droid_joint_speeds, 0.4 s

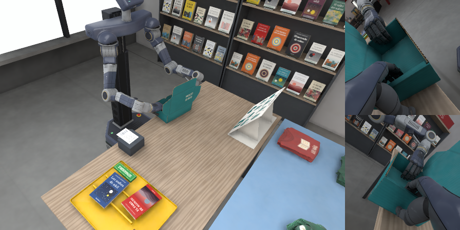R joints 42 33 -39 74 77 -90 -78, 494 -153 38, 6 33 -94, 17 93 34, 18, tips 15 36 123, 21 69 125, 4 70 124, -12 71 122, -28 71 109. L joints 7 43 -19 59 50 -95 -81, 537 73 18, 1 -1 -100, 8 100 -1, 73, tips 15 -3 124, 20 -91 125, 4 -91 125, -12 -91 121, -27 -93 108. Torso joints 563. Base. Camera 1274 -1070 1088, -44 61 -66, 77 63 7

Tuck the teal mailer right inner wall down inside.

[-0.04, 0.06, -0.10, 0.14, -0.25, 0.00, 0.22, 0.95, -0.009, -0.074, 0.036, 0.003, 0.036, 0.009, 0.000, 0.018, 0.006, -0.001, 0.013, 0.002, -0.001, 0.011, 0.001, 0.00, 0.00, 0.00, 0.00, 0.00, 0.00, 0.00, 0.25, 0.000, 0.000, 0.000, 0.000, 0.000, 0.000, 0.000, 0.000, 0.000, 0.000, 0.000, 0.000, 0.000, 0.000, 0.000, 0.000, 0.000, 0.000, 0.000]
